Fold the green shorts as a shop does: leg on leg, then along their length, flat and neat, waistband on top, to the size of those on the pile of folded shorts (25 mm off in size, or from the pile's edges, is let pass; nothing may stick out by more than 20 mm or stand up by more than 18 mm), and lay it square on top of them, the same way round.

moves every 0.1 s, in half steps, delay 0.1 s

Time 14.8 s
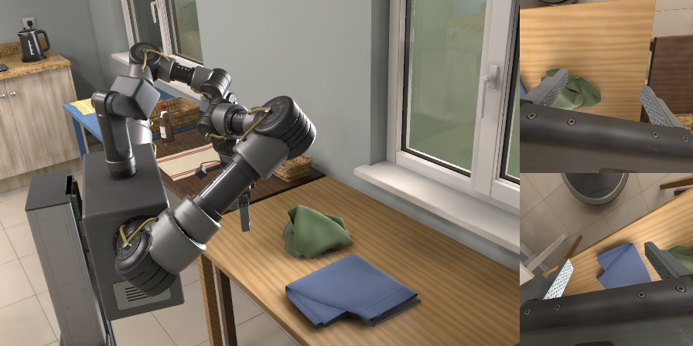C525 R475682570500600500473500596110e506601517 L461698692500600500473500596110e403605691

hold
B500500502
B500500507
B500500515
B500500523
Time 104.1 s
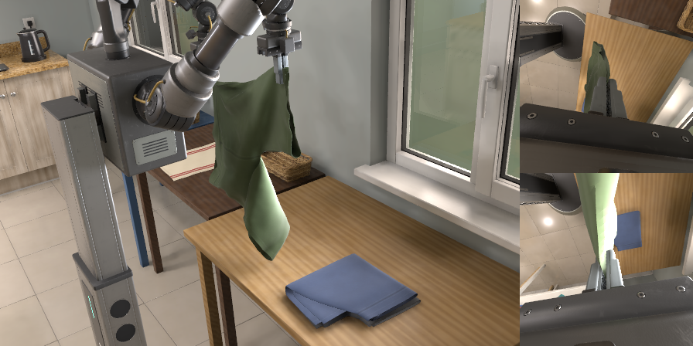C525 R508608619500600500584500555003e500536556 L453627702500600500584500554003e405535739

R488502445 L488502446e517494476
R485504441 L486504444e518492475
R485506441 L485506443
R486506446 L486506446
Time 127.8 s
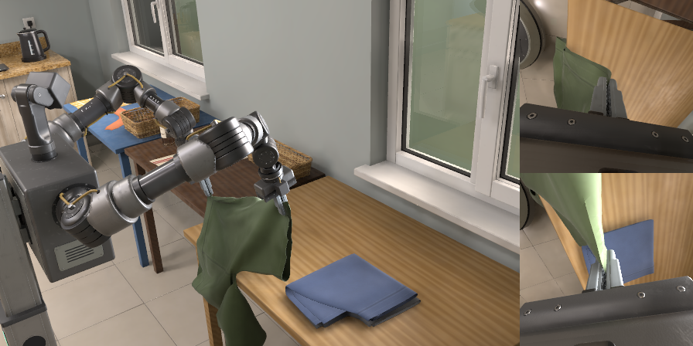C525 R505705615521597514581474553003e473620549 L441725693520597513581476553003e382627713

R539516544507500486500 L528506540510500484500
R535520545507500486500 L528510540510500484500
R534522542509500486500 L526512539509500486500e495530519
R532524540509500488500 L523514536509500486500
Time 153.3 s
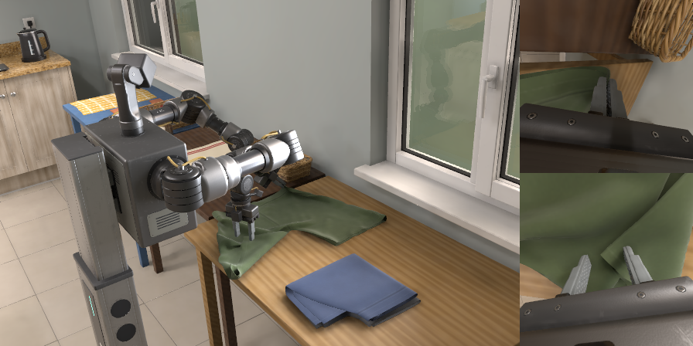C525 R468765681500600500585500447051e507667645 L506759767556574537562433540003e422668765

R498504499
hold
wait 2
R500502500
R500504500
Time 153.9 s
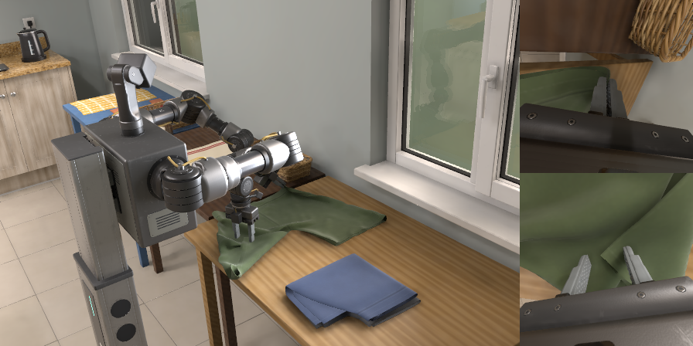C525 R468766681500600500585500447051e507668645 L506759767556574537562433540003e422668765

R500504500
R500502500500500500497
R500502500500500500509
R500502500500500500490
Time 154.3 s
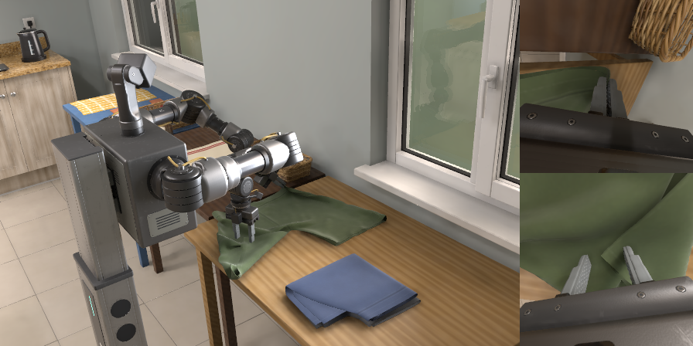C525 R468767681500600500585500447050e507668645 L506759767556574537562433540003e422668765

hold
hold
R500502500502500501510
hold
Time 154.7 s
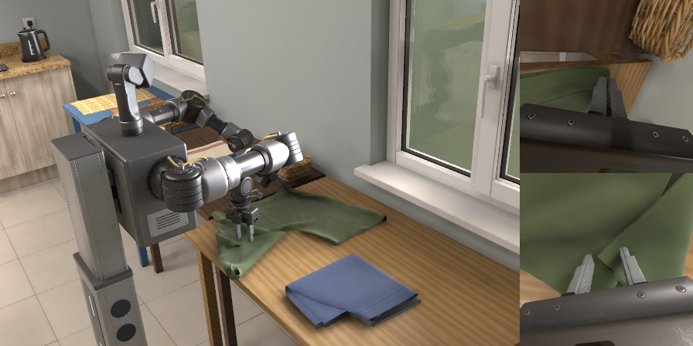C525 R468767681500600500585500447040e507668645 L506759767556574537562433540003e422668765

hold
hold
hold
R508502495499500502478
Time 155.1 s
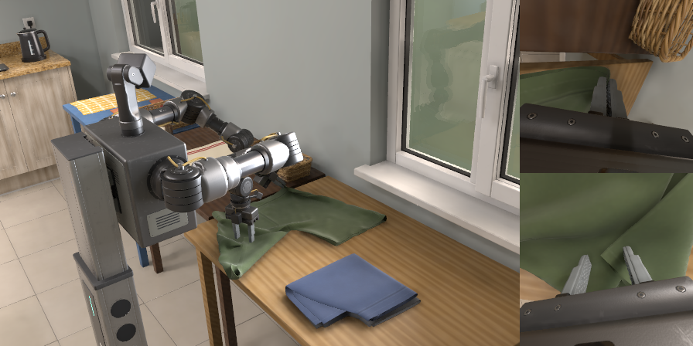C525 R468767681500600501585500447050e507668645 L506759767556574537562433540003e422668765

R514502490
R514502492
R506502496500500500500
hold
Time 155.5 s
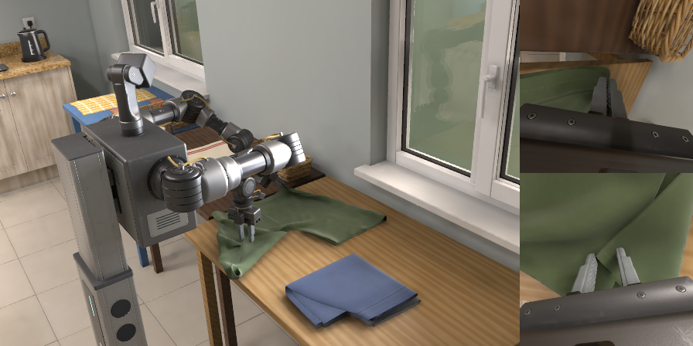C525 R470767680500600500585500447028e508668644 L506759767556574537562433540003e422668765

hold
hold
hold
hold
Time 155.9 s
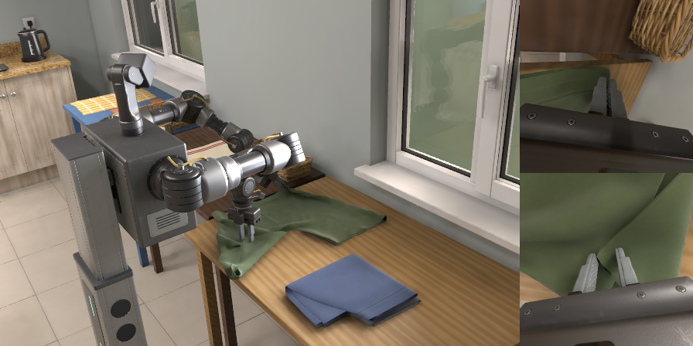C525 R470767680500600500585500447028e508668644 L506759767556574537562433540003e422668765

R503502497500500500490
R506502496500500500490
R509502493500500500490
R508502495500500500491
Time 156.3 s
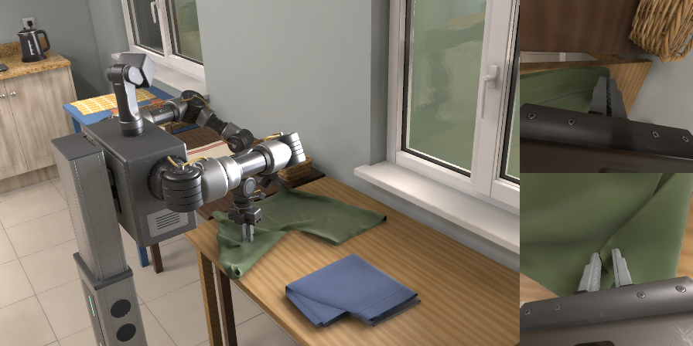C525 R471767680500600500585500447019e509668643 L506759767556574537562433540003e422668765

R508502495500500500491
R503502499502500501495
R501502498500500500495
hold
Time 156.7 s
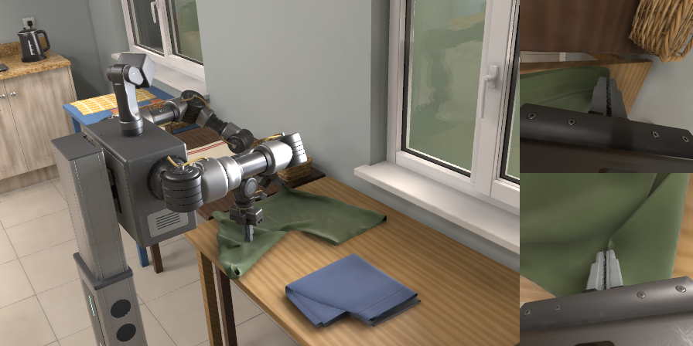C525 R472767679500600501585500447003e510668642 L506759767556574537562433540003e422668765

hold
R503494497
R506486496
R511480493
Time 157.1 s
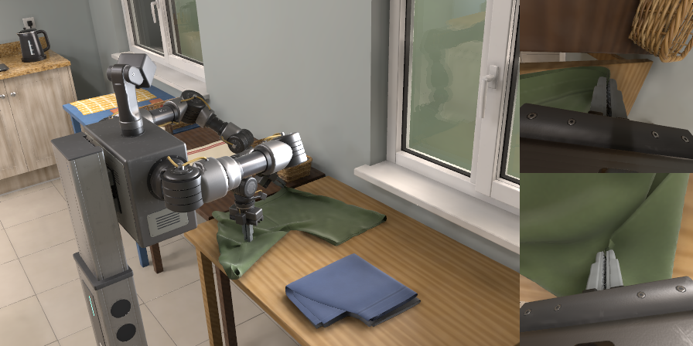C525 R472766679500600500585500447003e510667642 L506759767556574537562433540003e422668765

R511476493
R511474493
R509474493
R509478493
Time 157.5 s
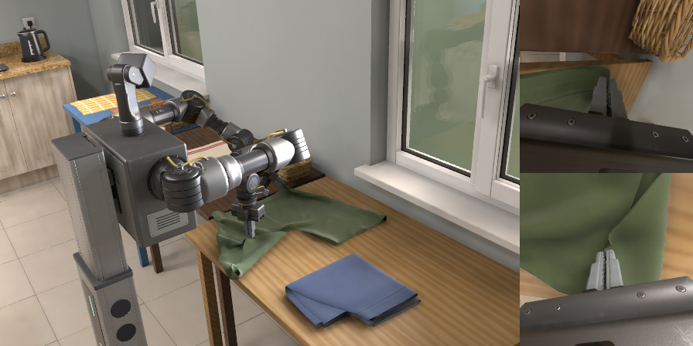C525 R474762678500600500585500447003e512664640 L506759767556574537562433540003e422668765

R508482495
R505488498
R503494499
hold
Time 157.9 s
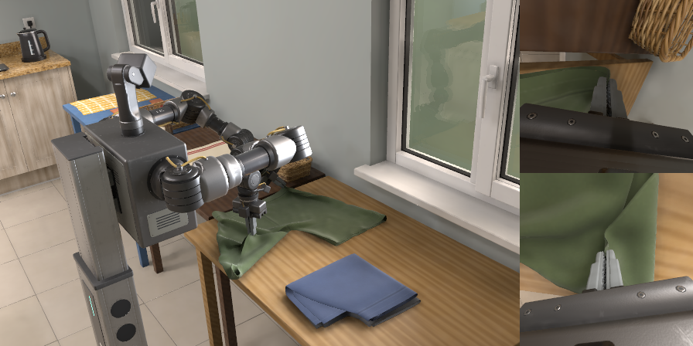C525 R475759677500600500585500447003e513661639 L506759767556574537562433540003e422668765

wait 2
R504494495
R510488491
R518478485
R525474479
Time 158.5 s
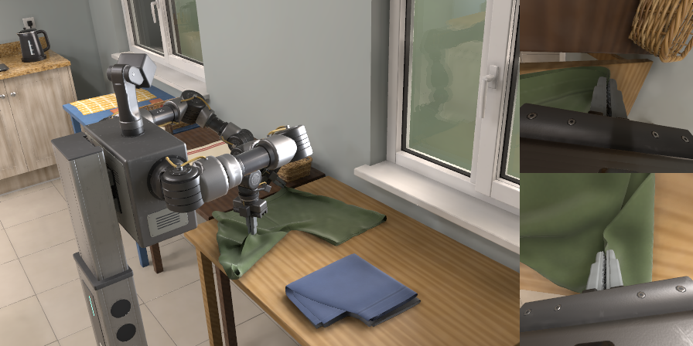C525 R477757676500600500585500447003e515659637 L506759767556574537562433540003e422668765

R530470475
R534470470e525468462
R539474470e526470458
R541480468e527476455
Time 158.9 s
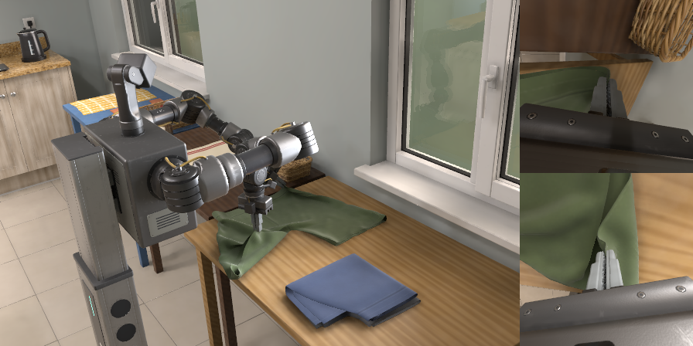C525 R482752672500600500585500447003e518655632 L506759767556574537562433540003e422668765

R541488468e528486453
R541494468e525492456
R543502469e525498454
R543508469e522502457
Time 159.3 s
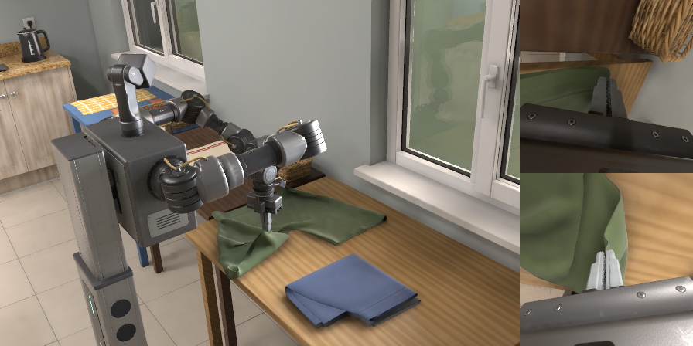C525 R491749665500600500585500447003e524652621 L506759767556574537562433540003e422668765

R546514468e524506453
R548516469e521506454
R547518470
R546520472500500500500
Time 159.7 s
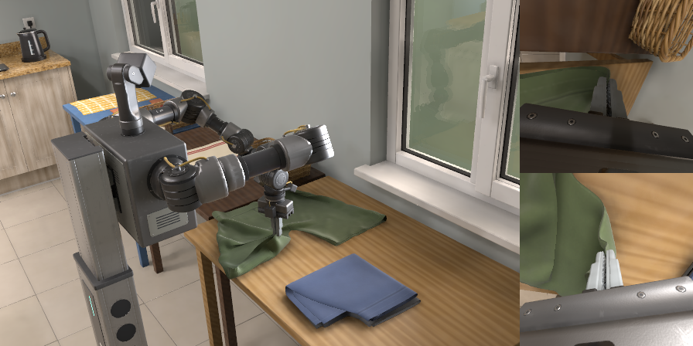C525 R500752659500600500585500447003e528653612 L506759767556574537562433540003e422668765

R542522473
R539526474
R536530477
R534536478
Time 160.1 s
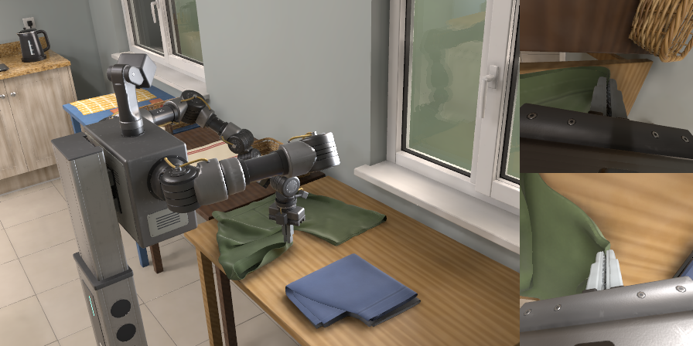C525 R508756653500600500585500447003e531657605 L506759767556574537562433540003e422668765

R528536482
R524534486
R519528488
R512520491
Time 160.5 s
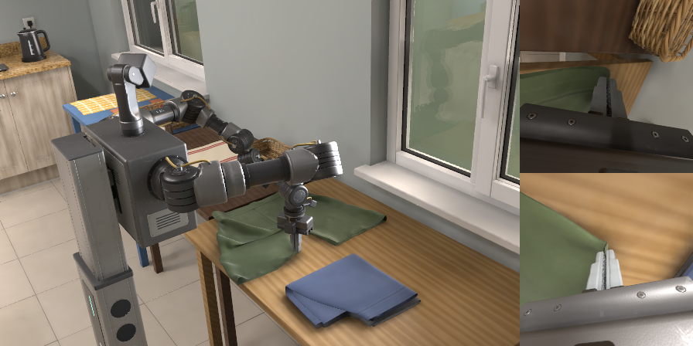C525 R514764650500600500585500447003e532661602 L506759767556574537562433540003e422668765

R506510496
hold
R500500500
hold
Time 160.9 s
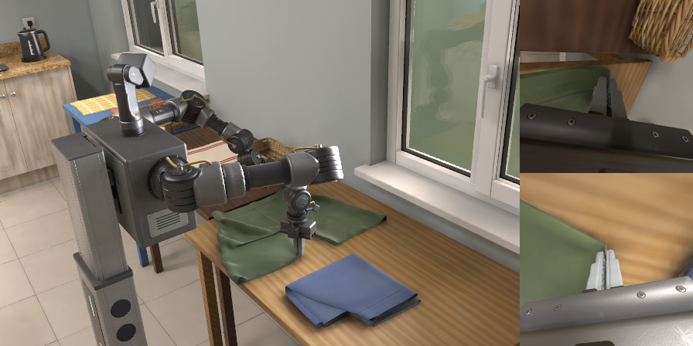C525 R515765649500600500585500447003e532662601 L506759767556574537562433540003e422668765

hold
R505500498500502500500
R512500496500506500500
R519498494500510500500
R521498495500512500500
R524498494500512500500
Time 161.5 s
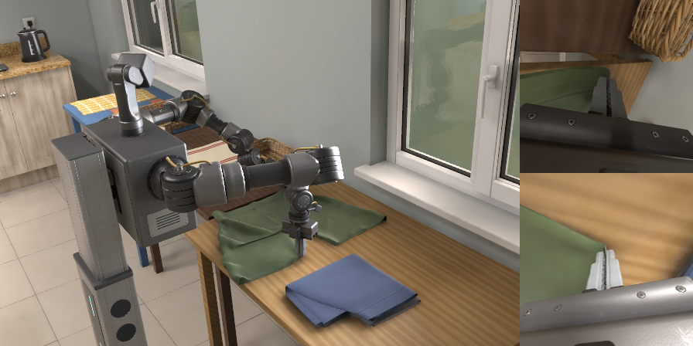C525 R517765649500600500582500443003e532662599 L506759767556574537562433540003e422668765

R524498494500512500500
R524498492500512500500
R524498494500512500500
R520498492500510500500
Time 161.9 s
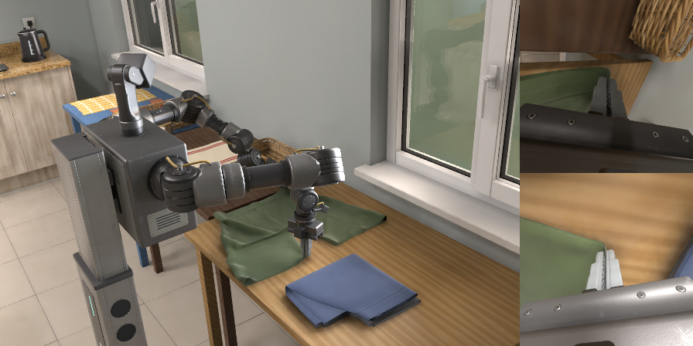C525 R521765648500600500578501437003e533662597 L506759767556574537562433540003e422668765

R517498495500508500500
R510500497
hold
R501500498
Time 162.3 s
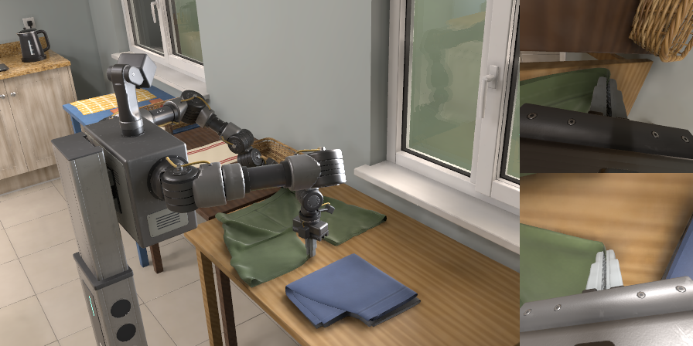C525 R525765647499600501574501433003e533662596 L506759767556574537562433540003e422668765

hold
hold
R500508500498500499531
R500516500
R498516499
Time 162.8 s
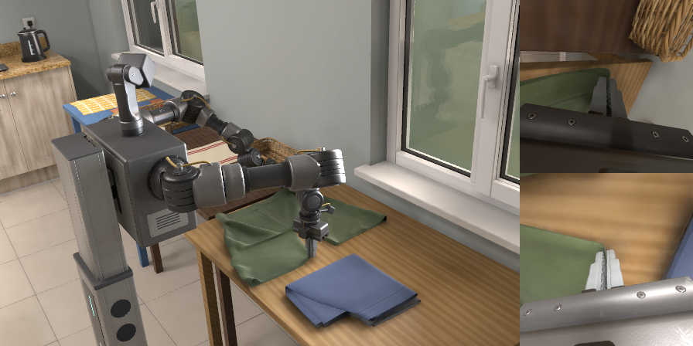C525 R525766647500600500574500433018e533663596 L506759767556574537562433540003e422668765

R500506500
hold
hold
hold
hold
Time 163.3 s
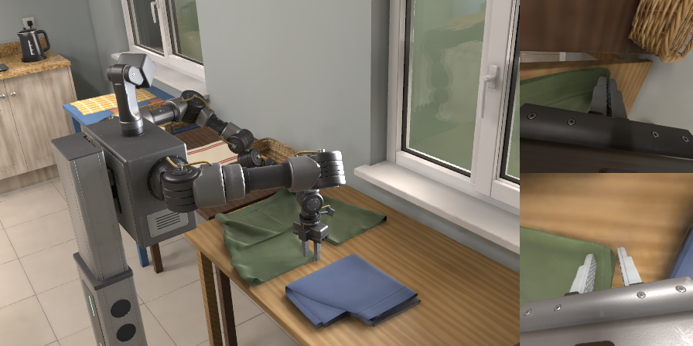C525 R525767647500600500574500433034e533664597 L506759767556574537562433540003e422668765

R501486498500500500526
R499472496e501474492 Le500498500
R500452494e502458490
R499440496
R496438499500496500500
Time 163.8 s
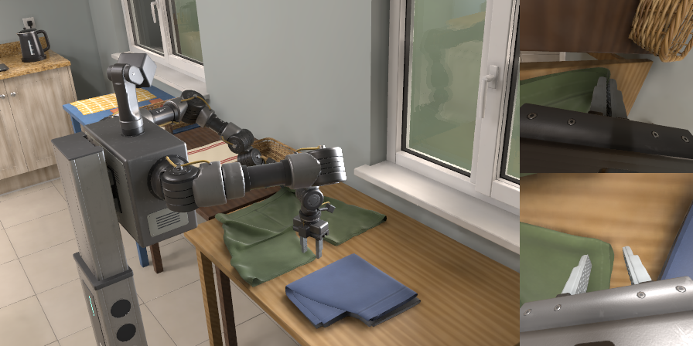C525 R525762646500600500574500433056e533660595 L506759767556574537562433540003e422668765

R490446503500490500500
R475458510500482500500
R456464520500474500500
R434470533500470500500
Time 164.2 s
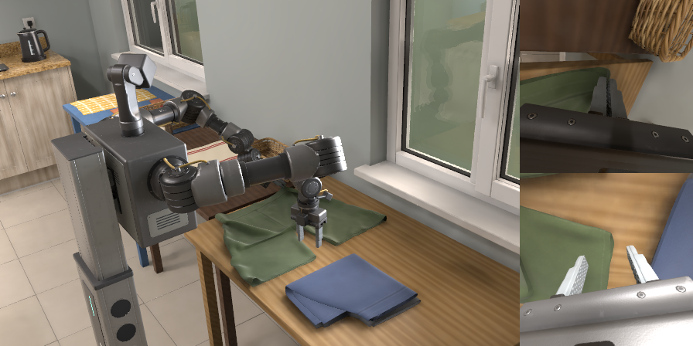C525 R522751647500600500580500440060e533651596 L506759767556574537562433540003e422668765

R419474541500470500500
R411480546500472500500
R408484547500472500500
R412490542500472500500
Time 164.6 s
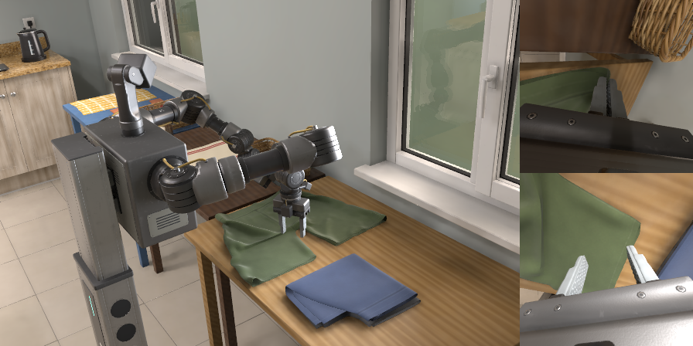C525 R508746654500600501589500455060e530649604 L506759767556574537562433540003e422668765

R415494539499470502500e468490576
R420498537499470502500
R422498538500472500500
R423500536500472500500
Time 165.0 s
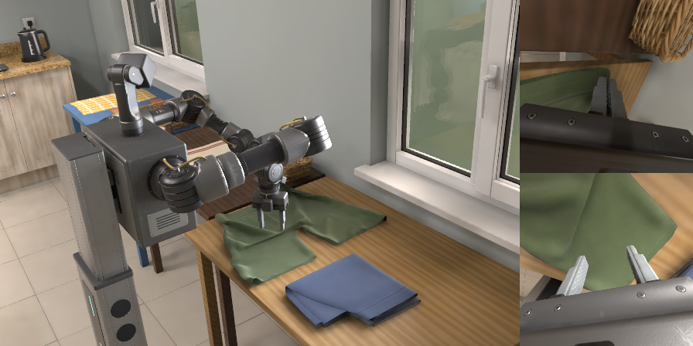C525 R492745662500600500596500473060e524647619 L506759767556574537562433540003e422668765

R423500536500472500500
R424500534500474500500
R424498534500474500500
R431498530500476500500
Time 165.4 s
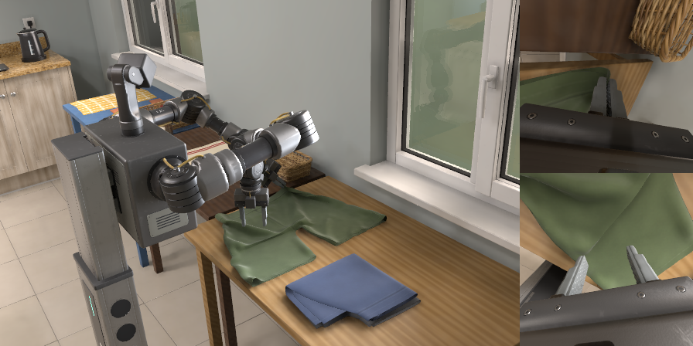C525 R477745669500600500600500491060e516648633 L506759767556574537562433540003e422668765

R439500527501478503500
R452500521501484503500
R467500514500488500500
R483500506
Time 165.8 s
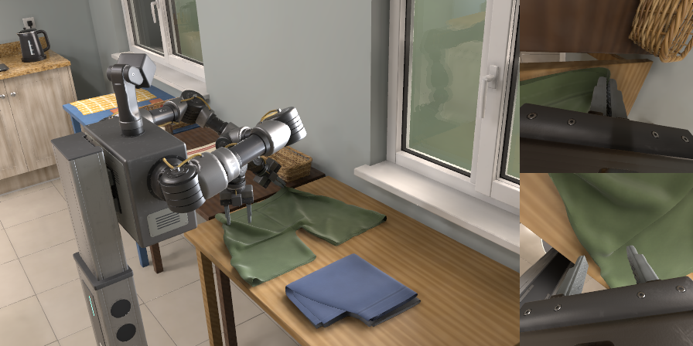C525 R464745674500600500600500506060e509648642 L506759767556574537562433540003e422668765

hold
hold
hold
hold
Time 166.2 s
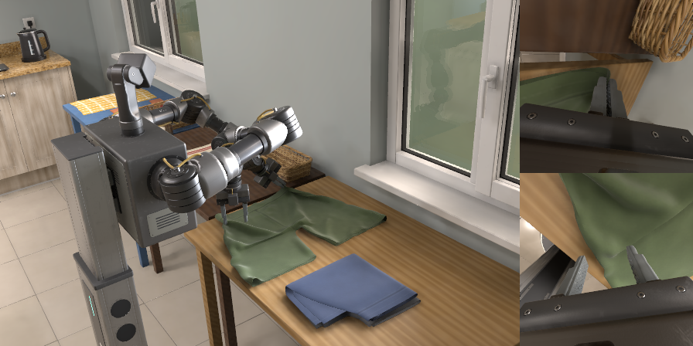C525 R462745675500600500600500509060e507648644 L506759767556574537562433540003e422668765

hold
L503500499 B500500501
R499500502 L503500497 B500500503
R499500504 L504500495 B501500505
R497500503500498500500 L505498493500502500500 B501500506
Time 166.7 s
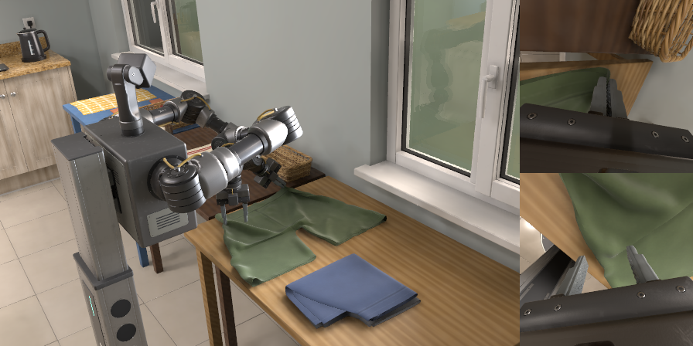C525 R462745675500600500600500509060e507648645 L506759767556574537562433540003e422668765

R496500505 L507500492 B501500508
R496498505 L510498489500502500500 B501500510
R496498505500498500500 L514500486500504500500 B501500512
R496500505 L517500483 B501500513
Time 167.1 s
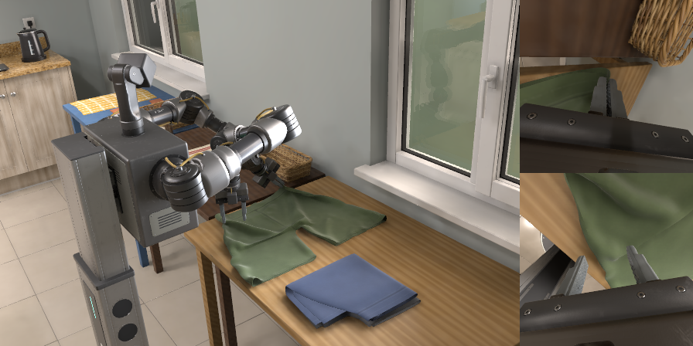C525 R461745678500600500599500512060e506648648 L505759768555574538562433541003e421668765

R496500505500498500500 L520500480500504500500 B502500515
R497500503 L523500477500506500500 B502500517
R497500503500498500500 L527500474500506500500 B502500518
R497500503 L530500471500506500500 B502500519
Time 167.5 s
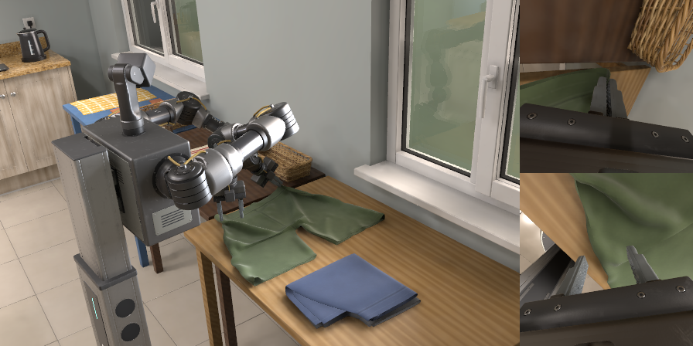C525 R458745683500600500598500518060e504648656 L503759770555574538561433542003e417669765

L533498467501508498500e529500479 B502500520
R497500501500498500500 L536500464503508499500 B502500521
R497500501 L539498463502508501500 B502500522
R497500503 L542500462500508500500 B502500522
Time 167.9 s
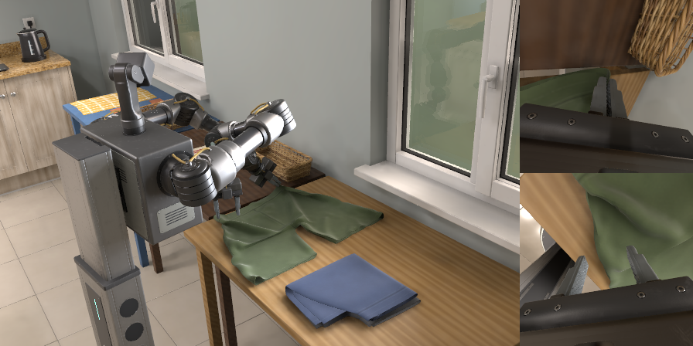C525 R455745687500600500597500524060e503648662 L501759771555574539561433542003e416669763

L542500460500510500500 B503500524
R497500503 L543500458500510500500 B503500525
L546498457500510500500 B503500524
L548500456500510500500e538502471 B502500524
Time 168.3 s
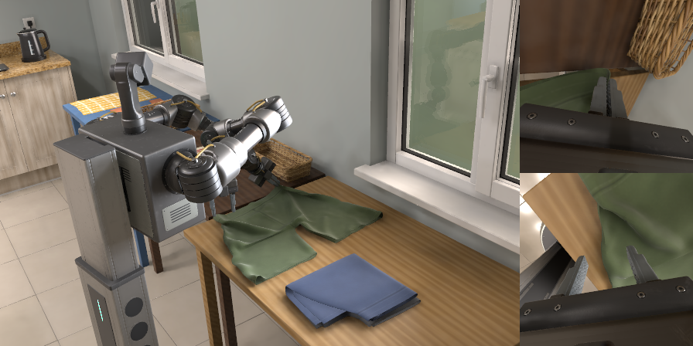C525 R450745693500600500595500532060e499648673 L500759772554574539561433543003e413671761

L549498454501510498500e538500471 B502500525
R498498499502498501500 L549498454501510498500 B503500525
L549498454500510500500 B503500524
R500500500500500500500 L551500455500512500500 B503500524
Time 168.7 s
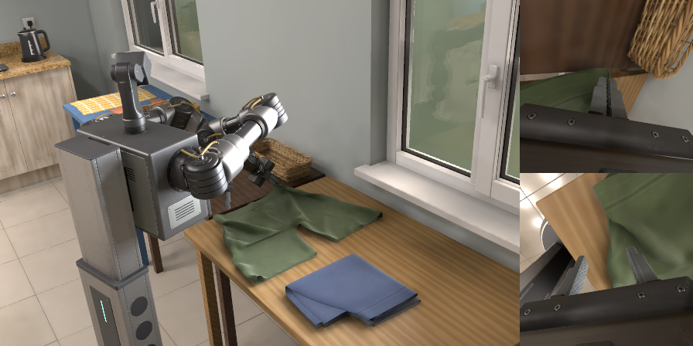C525 R445745698500600501592500540060e496648681 L500759772554574540560433543003e411672757

L549500454500512500500 B502500524
L548498456501510498500 B502500523
R501500498 L546498455500510500500e540504468 B502500522
R503500499 L547498458500510500500e537502469 B503500522
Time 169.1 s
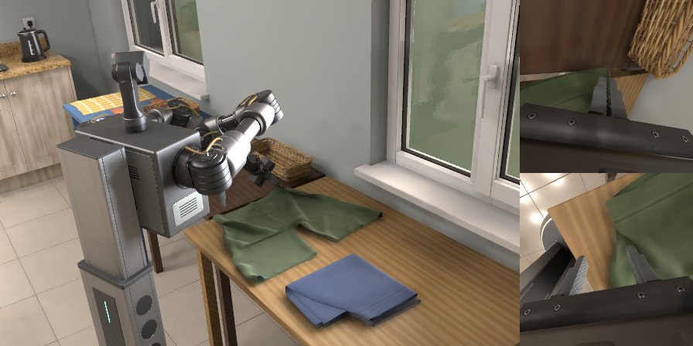C525 R441745702500600500589500546060e493648689 L500759772554574539560433543003e410673753

L547500460500510500500e534502470 B503500521
R503500499 L544502461500510500500 B502500519
R503500499500502500500 L542500460501508498500 B502500518
R503498497 L540498461501508498500 B502500517
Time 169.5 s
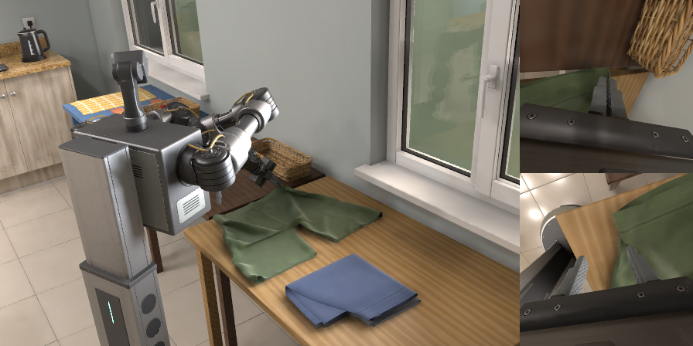C525 R438745706500600500586500551060e491648694 L501759772554574539561433543003e410674750

L536498464500508500500 B502500516
R503500499 L534500470500508500500 B501500514
R503500497500502500500 L532500471500506500500 B501500513
R506500496 L529500472500506500500 B501500511
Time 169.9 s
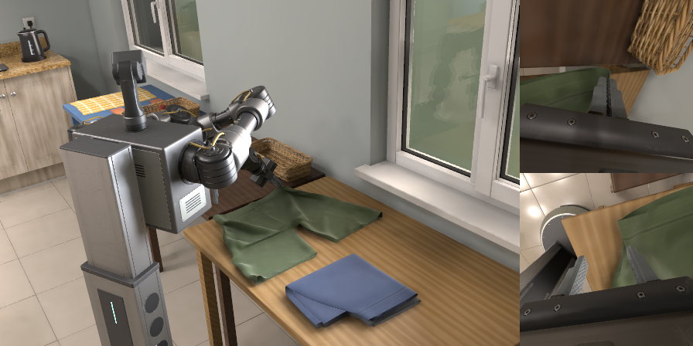C525 R434745708500600500584500554060e488648700 L502759770555574539561433542003e410676746

R505500498500502500500 L527498474500506500500 B501500509
R505500498 L525500479500506500500 B501500507
R505500498500502500500 L521500484 B501500505
R505500498 L516500487501504498500 B500500503
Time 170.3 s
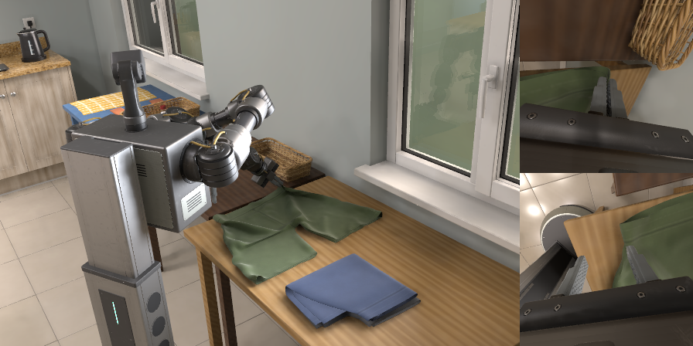C525 R434745709500600500583500555060e488648702 L504759769555574538562433541003e411677743

R505500498500502500500 L512498490
R504500495500502500500 L510498491
R503498497 L507498492500502500500
R503500499 L504500495
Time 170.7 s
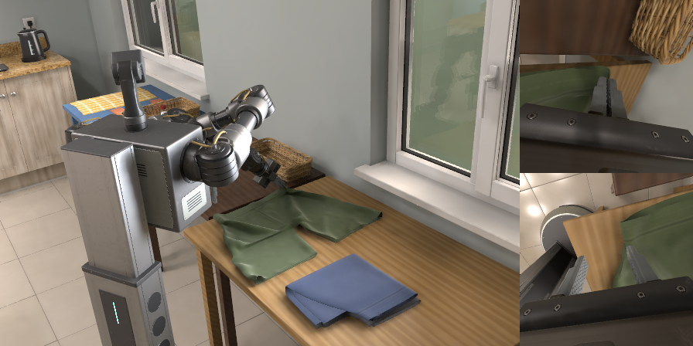C525 R434745708500600500584500555060e488648702 L506759767556574537562433541003e412677742

R503500499 L503500499
hold
hold
hold
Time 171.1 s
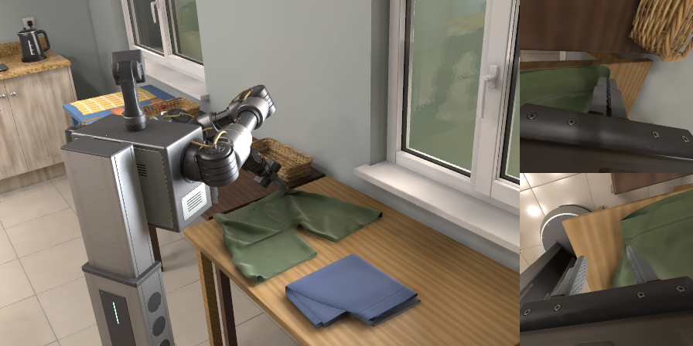C525 R435745708500600500584500555060e489648702 L507759767556574537562433540003e412677742

R506504507500500500492
R513510516
R520520527
R522526532
